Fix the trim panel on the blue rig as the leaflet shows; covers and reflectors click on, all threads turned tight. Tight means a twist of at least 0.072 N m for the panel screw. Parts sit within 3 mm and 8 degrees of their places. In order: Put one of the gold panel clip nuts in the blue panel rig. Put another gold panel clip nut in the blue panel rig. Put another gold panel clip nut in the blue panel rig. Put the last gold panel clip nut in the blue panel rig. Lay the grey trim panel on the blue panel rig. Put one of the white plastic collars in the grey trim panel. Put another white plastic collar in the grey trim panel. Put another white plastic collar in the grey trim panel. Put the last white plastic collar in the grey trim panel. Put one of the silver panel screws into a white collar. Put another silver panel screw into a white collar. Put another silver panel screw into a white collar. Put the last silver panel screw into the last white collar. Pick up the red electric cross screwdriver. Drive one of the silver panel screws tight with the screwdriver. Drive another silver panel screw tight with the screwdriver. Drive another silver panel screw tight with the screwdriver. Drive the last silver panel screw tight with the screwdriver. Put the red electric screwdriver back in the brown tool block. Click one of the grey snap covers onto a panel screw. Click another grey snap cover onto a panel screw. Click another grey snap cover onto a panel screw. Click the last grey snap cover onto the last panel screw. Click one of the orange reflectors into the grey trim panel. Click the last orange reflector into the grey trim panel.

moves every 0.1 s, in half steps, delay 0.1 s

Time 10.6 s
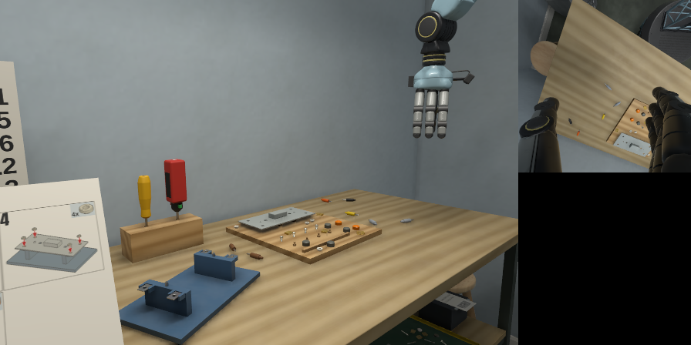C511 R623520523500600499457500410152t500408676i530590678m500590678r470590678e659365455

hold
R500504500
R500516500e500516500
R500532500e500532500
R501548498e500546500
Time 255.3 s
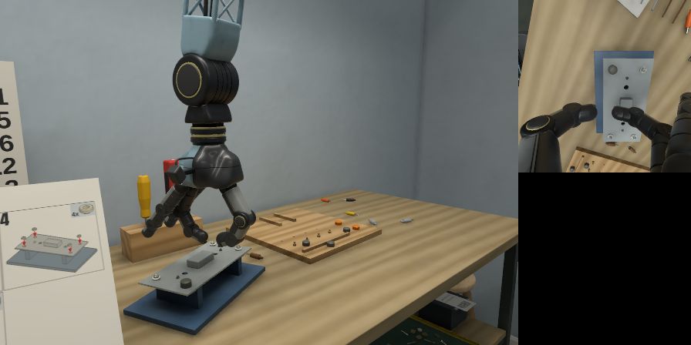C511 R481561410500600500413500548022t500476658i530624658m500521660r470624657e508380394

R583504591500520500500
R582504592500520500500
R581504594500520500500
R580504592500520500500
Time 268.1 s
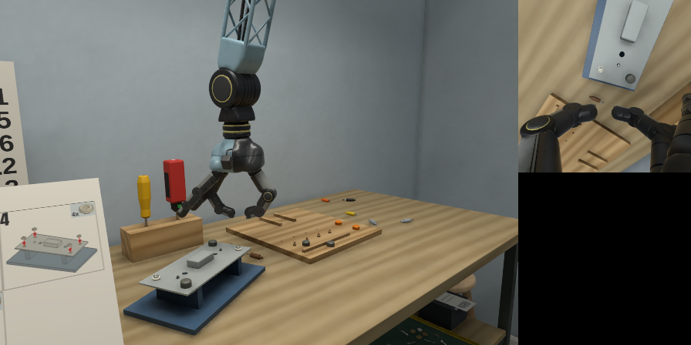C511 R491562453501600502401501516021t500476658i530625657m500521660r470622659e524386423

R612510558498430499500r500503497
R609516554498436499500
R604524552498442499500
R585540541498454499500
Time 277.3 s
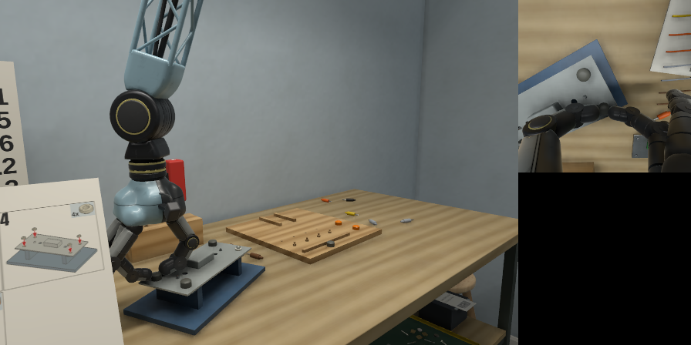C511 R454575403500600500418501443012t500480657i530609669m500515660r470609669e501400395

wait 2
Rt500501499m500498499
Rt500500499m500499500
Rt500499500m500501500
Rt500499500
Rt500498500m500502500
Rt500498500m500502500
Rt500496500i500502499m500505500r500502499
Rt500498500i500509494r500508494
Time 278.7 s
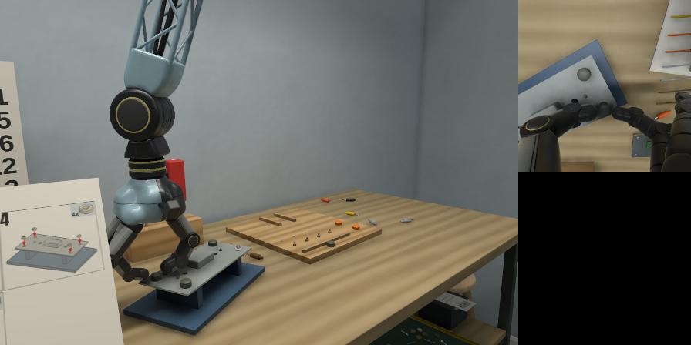C511 R454574403500600500418501443021t500477657i530620661m500521660r470620661e501399395

R510444507r500502498
R530436521
R555450542500498500500
R581476563r500503498
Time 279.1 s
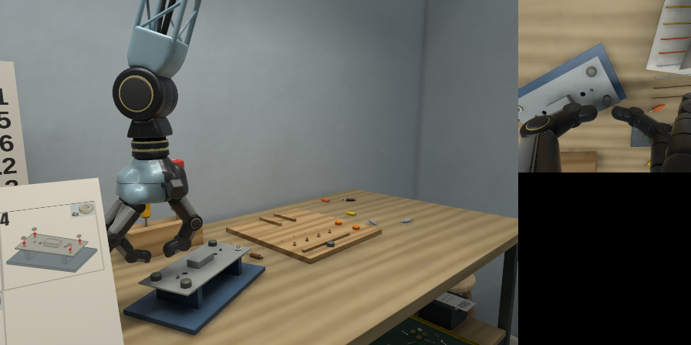C511 R456565405500600501418500443021t500477657i530625657m500521660r470623659e504390396

R596496573498496499500
R599504576498494499500r500502498
R600506574501494498500
R600506574501494498500
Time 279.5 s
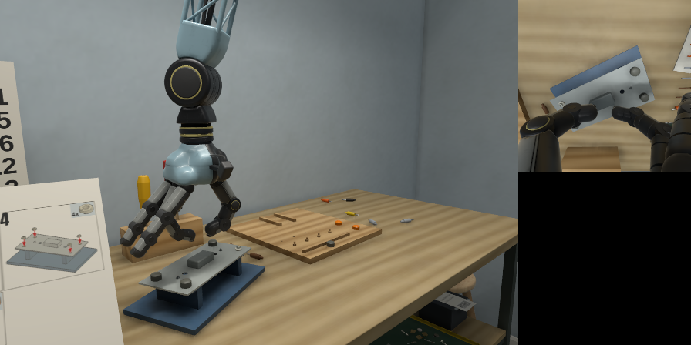C511 R475562419500600500419500441021t500477657i530625657m500521660r470625657e513384408

R600504574500494500500
R601504577498494499500
R601506577498494499500
R600506574501494498500
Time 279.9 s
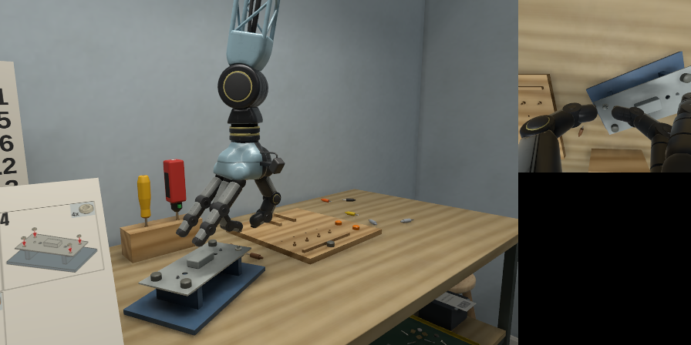C511 R495563434500600500422500437021t500477657i530625657m500521660r470625656e525382422

R600506574501494498500
R598506573500494500500
R602506575500494500500
R601506575500494500500
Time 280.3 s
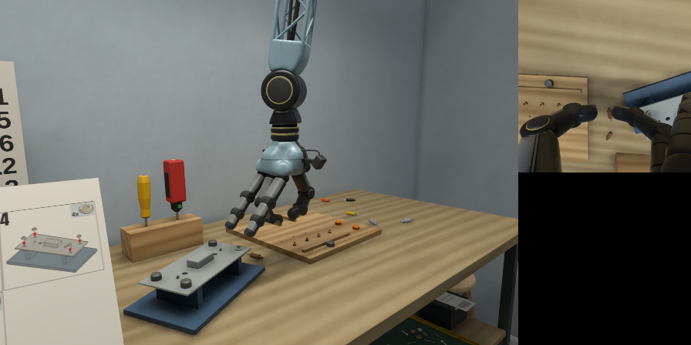C511 R516564449500600500426500433021t500477657i530625657m500521660r470625656e539382436

R594510572
R590520567500496500500
R570536553
R543556531
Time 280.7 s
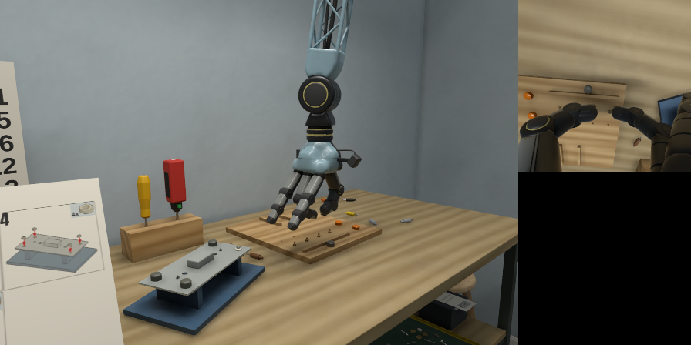C511 R536566464500600500428500430021t500477657i530625657m500521660r470625656e557384449

R518560513501498498500
R505552504
R499532502
R501514498
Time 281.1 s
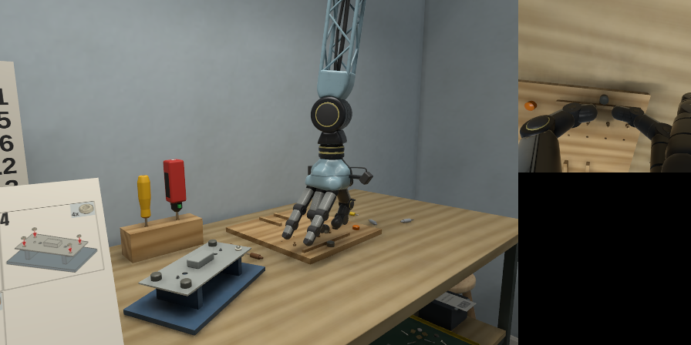C511 R542578469501600499429500429021t500477657i530625657m500521660r470625656e559395454

hold
hold
R500500500
hold
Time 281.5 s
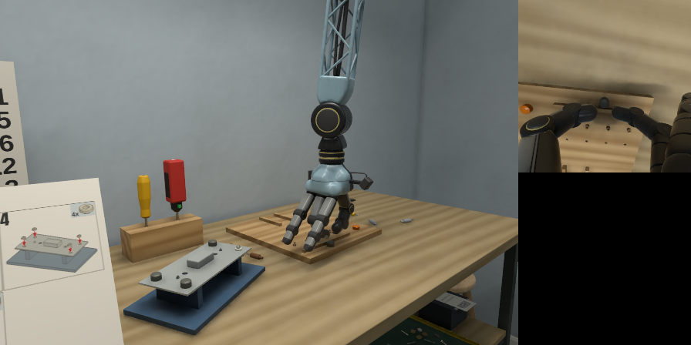C511 R542580469501600500429500429021t500477657i530625657m500521660r470625656e558397454

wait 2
R498506499
R498514499
R500520500
R500520500499500502500
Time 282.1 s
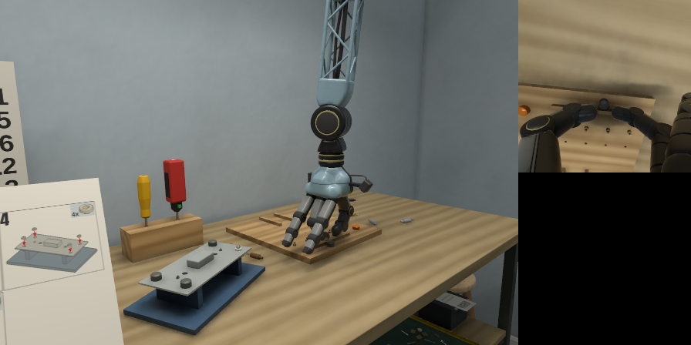C511 R542582468501600500429500429021t500477657i530625657m500521660r470625656e557398454

R500516500
R500512500
hold
hold
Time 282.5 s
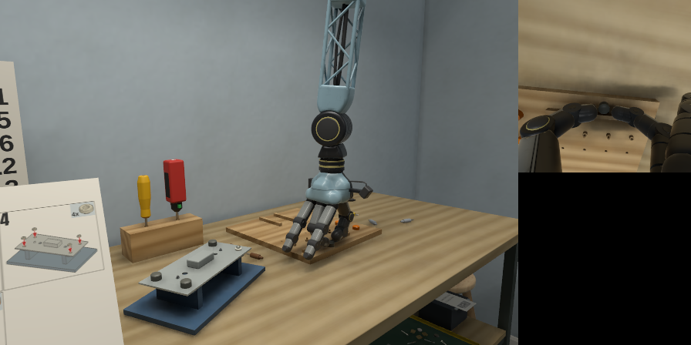C511 R542585468500600499429499429021t500477657i530625657m500521660r470625656e558401455

hold
hold
Rt500502501m500498500
Rt500505501m500495500
Rt500505500
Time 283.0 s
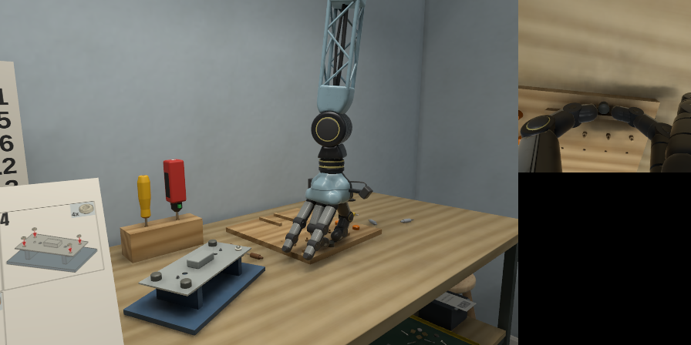C511 R542585469500600499429499429020t500477658i530625657m500520660r470625656e558401455

Rt500504500m500495500
Rt500504500m500495500
Rm500495500
Rt500500499m500497498r500498501
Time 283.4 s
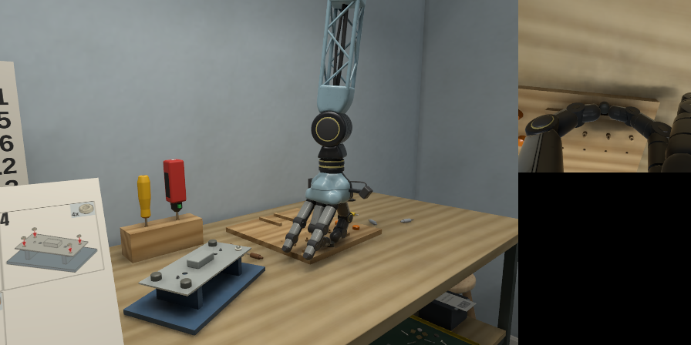C511 R542585469500600499429499429011t500482659i530625657m500516661r470625656e558401455

Rt500500498i500496503m500496497r500494505
Rt500503498i500494505m500494497r500493506
R500496500i500494505m500495498r500493505
R500492500i500492506r500492506
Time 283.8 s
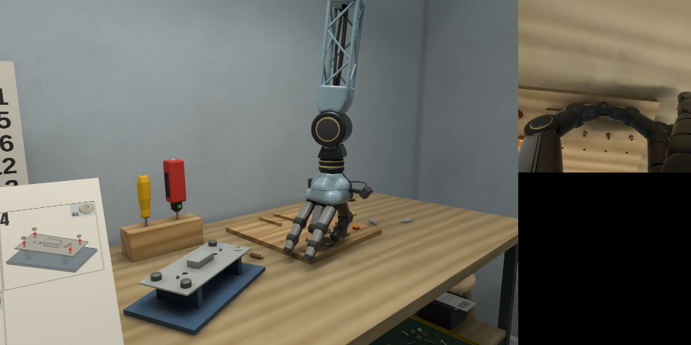C511 R542585469500600499429500429011t500481658i530620661m500515661r470619661e558401455

R500486500i500493505r500493505
R501480498i500494504r500495504
R501464498i500494504r500495503
R497446496500498500500
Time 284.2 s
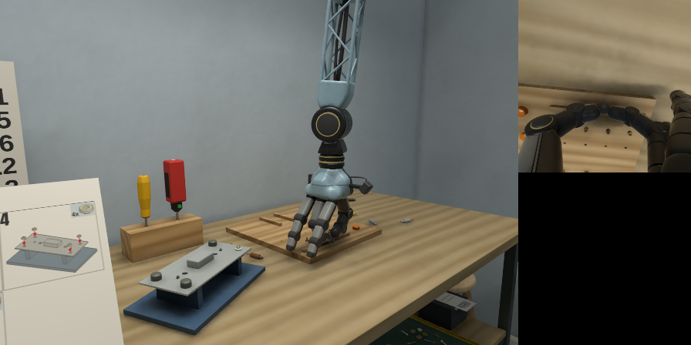C511 R542581468500600499429500429011t500481658i530612667m500515661r470611667e558399455

R478430490500488500500
R457426475498478499500
R428444457498466499500
R405470444500458500500
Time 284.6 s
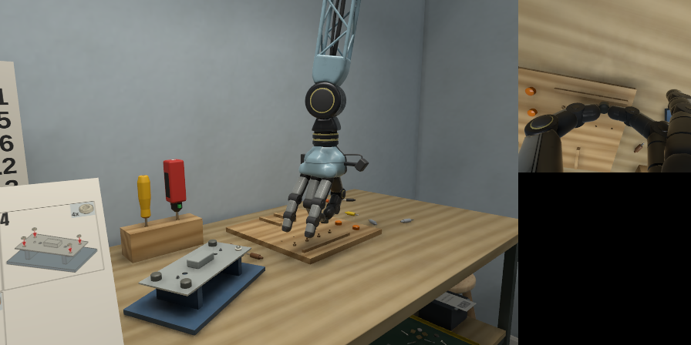C511 R536567465500600499437499422011t500481658i530609669m500515661r470608669e559387451

R392490437500450500500
R391496437501448498500
R395496437501448498500e435510460
R393496436500450500500e444510464
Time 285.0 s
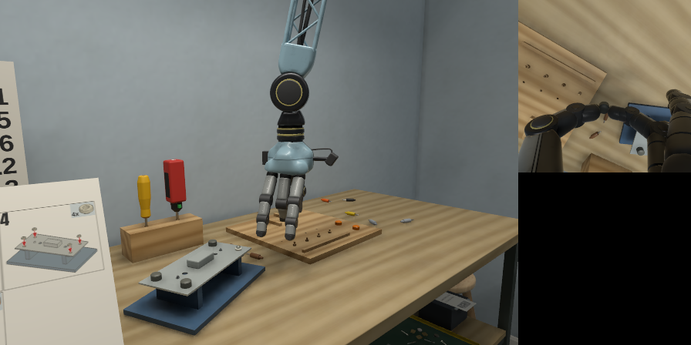C511 R514565453501600500469500405011t500481658i530608669m500515661r470608669e547384443

R398496440499454502500e453512469
R405498444500460500500e457516473
R419504452500470500500e462520477
R436512463500480500500e467524482
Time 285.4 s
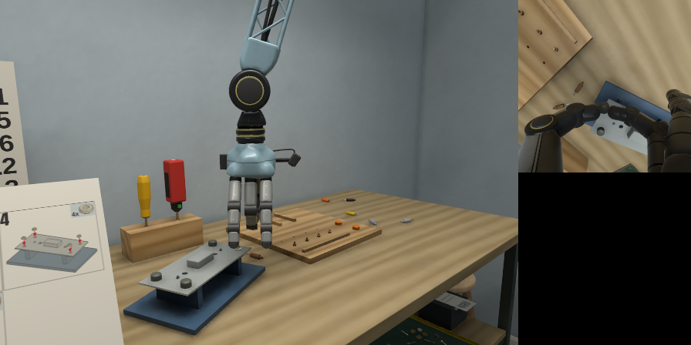C511 R494564440501600500500500400011t500481658i530608669m500515661r470608669e537387436

R460522477499488502500e476528491
R483526490e484526497
R495518497499498502500e490514497
Re496504498
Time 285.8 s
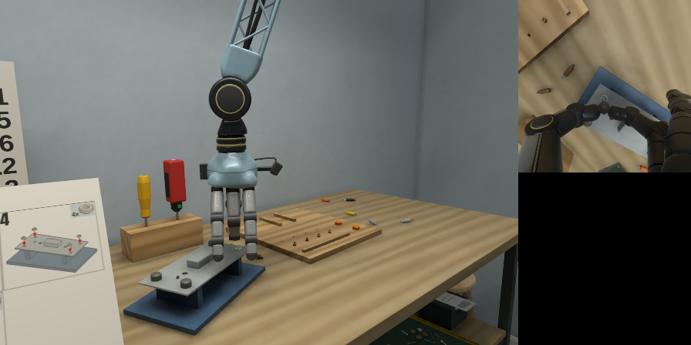C511 R486568436501600499508499400011t500481658i530608669m500515661r470608669e531392434

hold
hold
hold
hold
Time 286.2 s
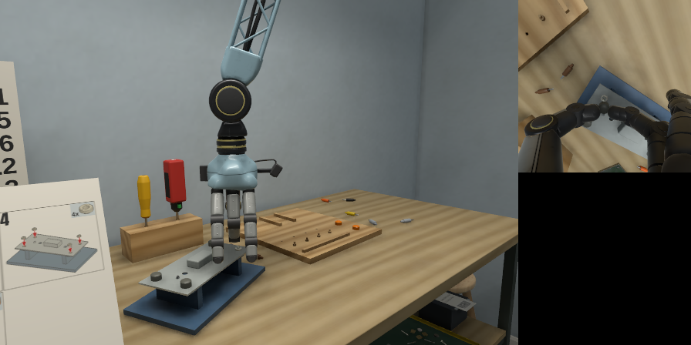C511 R486569436500600499508499400011t500481658i530608669m500515661r470608669e531393434

hold
R504502500
R506506501501500503500
R509508500
R509508500501500503500
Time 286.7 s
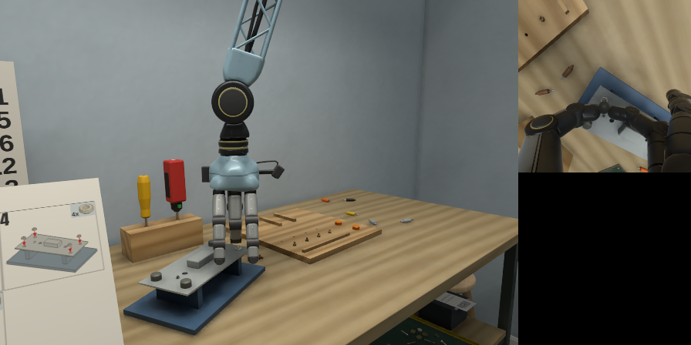C511 R487570436499600500508500400011t500481658i530608669m500515661r470608669e530393433

R506510501501500503500
R502512501
R500510500
R498508499
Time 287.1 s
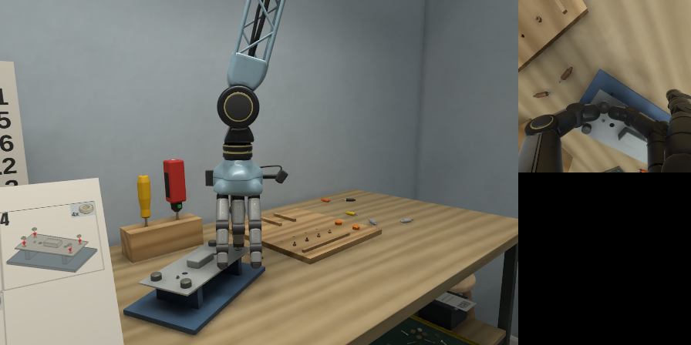C511 R488572436498600500508500400011t500481658i530608669m500515661r470608669e529394433

R500508500
R500508500
hold
hold
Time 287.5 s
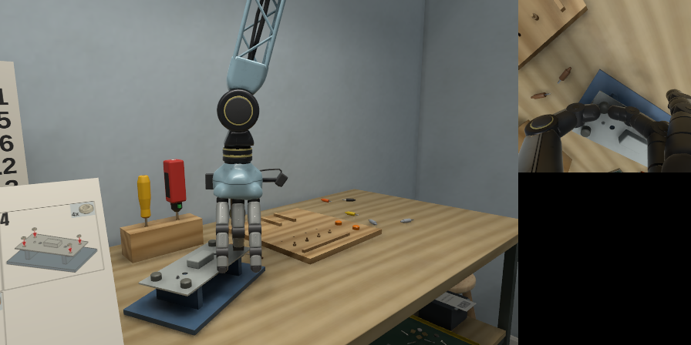C511 R488573436498600500508500400011t500481658i530608669m500515661r470608669e529395433

R500506500
R500512500
R500518500497500501500
R500522500
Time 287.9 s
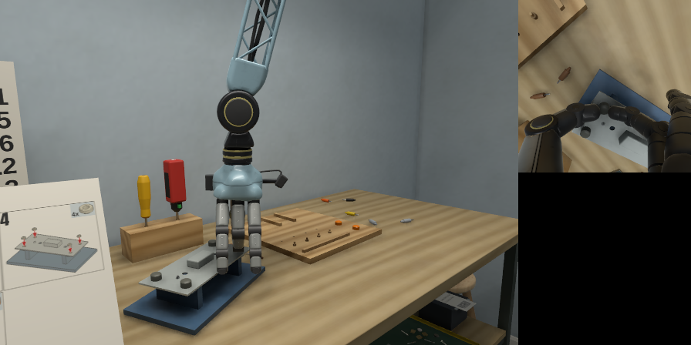C511 R488574436498600500508500400011t500481658i530608669m500515660r470608669e528396433

R502522501
R501522498
hold
R501518498
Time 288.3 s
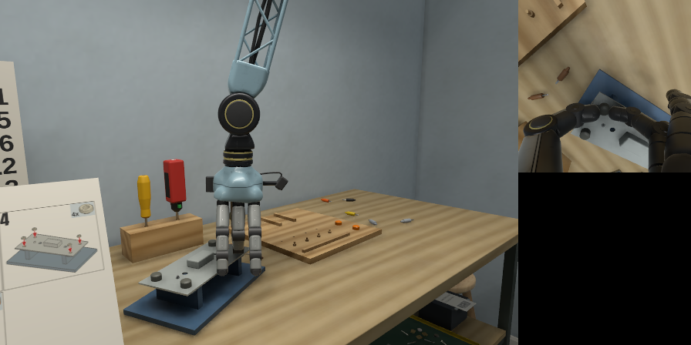C511 R488575436497600499508499400012t500481657i530608669m500516658r470608669e529397434

R503510499
R503502499
R502498501
R500496500
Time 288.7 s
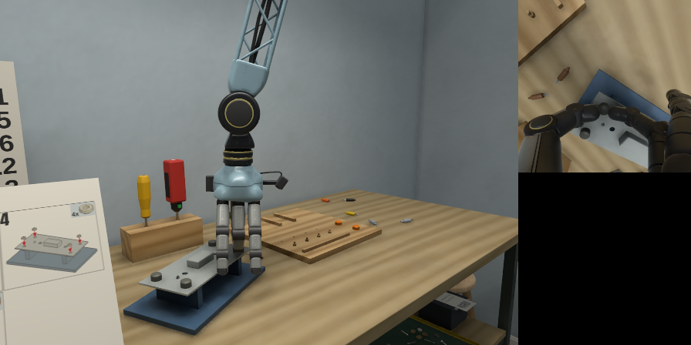C511 R488574436498600499508499400011t500481658i530608669m500515660r470608669e529397434

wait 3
Rt500502499m500497499
Rt500500499m500499500
Rt500499500m500501500
hold
R502500501t500498500m500502500
Rt500498500m500502500
Rt500495500m500505500
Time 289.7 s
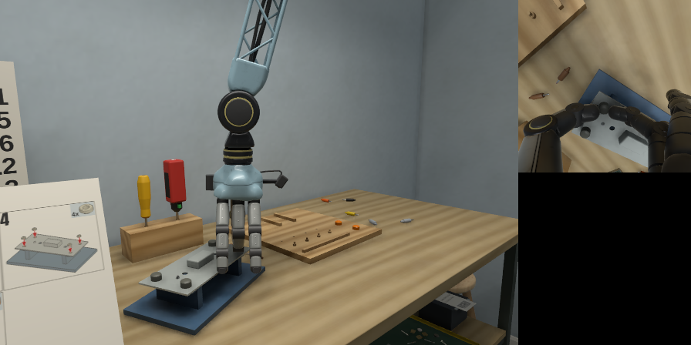C511 R488574436498600499508499400014t500480658i530608669m500516661r470608669e530396434

Rt500497500i500505496m500505500r500505497
Ri500510493r500510493
Ri500512491r500511492
R500486500i500510492r500509493
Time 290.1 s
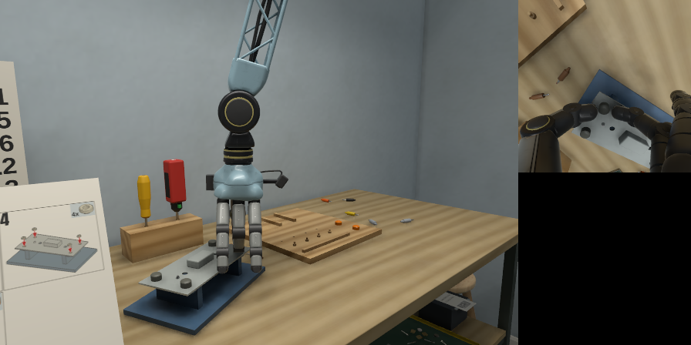C511 R488574436498600499508499400022t500477658i530615664m500521661r470615664e530396434

R500464500i500507495r500507495
R511444510500502500500r500505496
R530438525500504500500i500502498m500499499
R555452546500508500500
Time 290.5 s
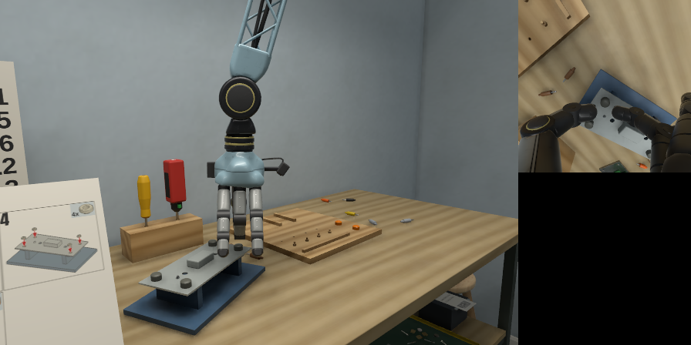C511 R489566438498600499507499400022t500476658i530624657m500522661r470624658e532390434

R581478567499514497500
R595498579499520497500
R598506582500524500500
R599506581500526500500
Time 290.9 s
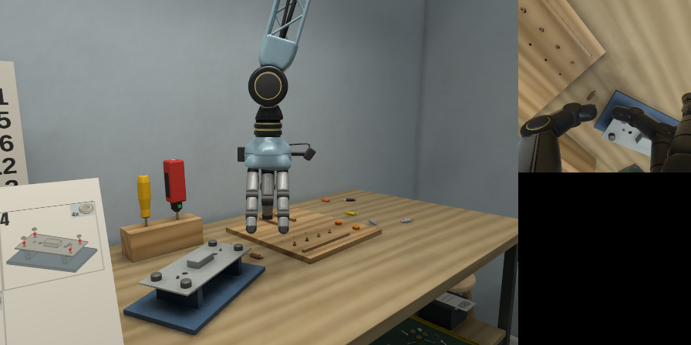C511 R506562452498600499496499400022t500476658i530624657m500521660r470624657e545384441

R599506581501528498500
R599506581499528497500
R599506581499528497500
R599506581501530498500
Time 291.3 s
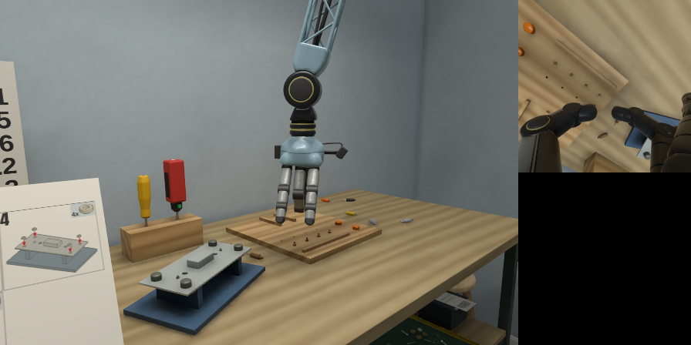C511 R527563468499600499476499403022t500476658i530624657m500521660r470624657e561384451

R598506582501530498500
R596506582501528498500
R599506581500526500500
R595510579500524500500
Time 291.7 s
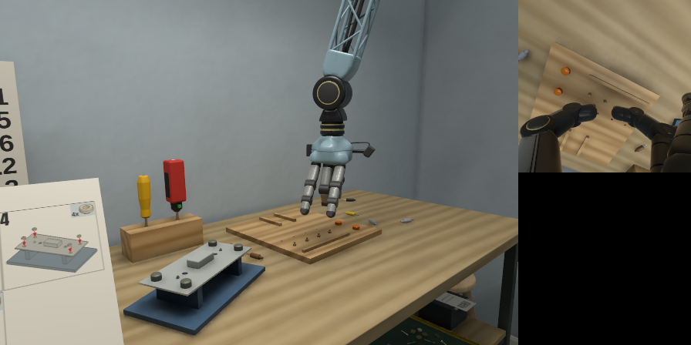C511 R547564485500600500456500410022t500476658i530624657m500521660r470624657e579387459

R591520574501522498500
R572538559501518498500
R544556537501512498500
R521562517500506500500
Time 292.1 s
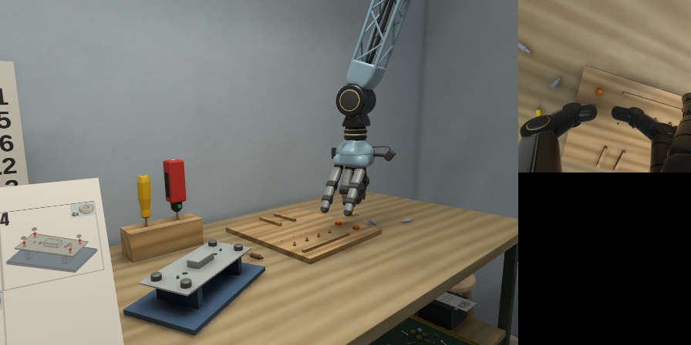C511 R564570499501600499444499417022t500476658i530624657m500521660r470624657e595393465

R505554507
R500534500
R499514497503500499500
hold
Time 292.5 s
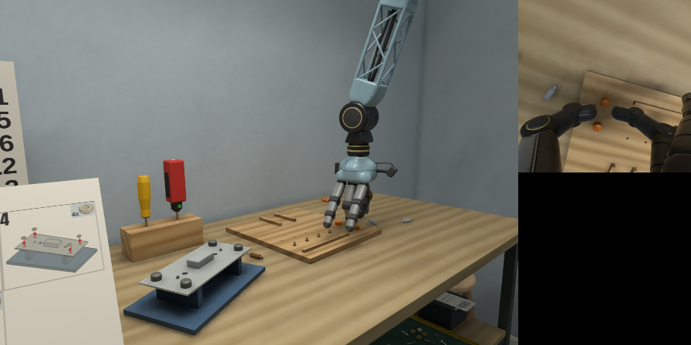C511 R566580500500600499442499418022t500476658i530624657m500521660r470624657e596404468

R498500499
hold
hold
hold
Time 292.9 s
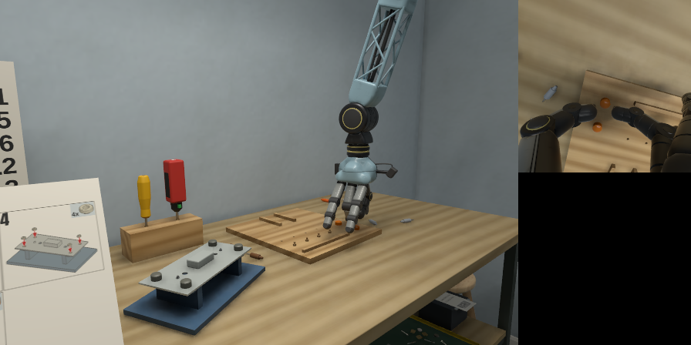C511 R566580500501600500442500418022t500476658i530624657m500521660r470624657e595404467

hold
hold
R498506499
R496514498499500502500
R498522499
